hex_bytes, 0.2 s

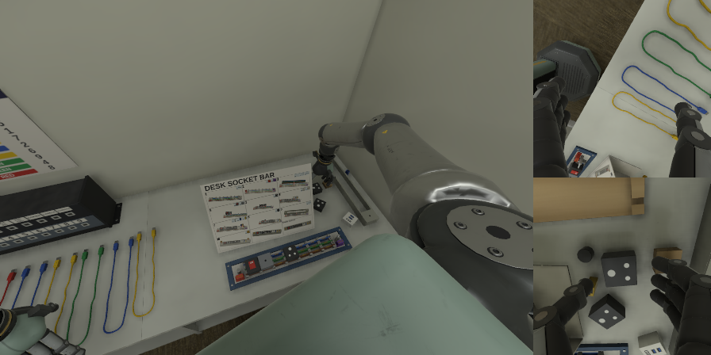R 249 779 620, 0 100 0, 94 0 35, 71, tips 0 -45 144, 23 43 147, 0 43 146, -23 43 146. L -504 629 31, 1 100 0, -71 1 70, 126, tips 0 76 145, 23 -74 147, 0 -74 147, -23 -74 147. Base. Head -30 50. Camera 840, 0 77 64, 100 0 0

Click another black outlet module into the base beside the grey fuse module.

80280080D8077FA7FC74380081E8008007E38008007E08008007E8800800800800800800800000800800800800800800800800800800800800800800800800800
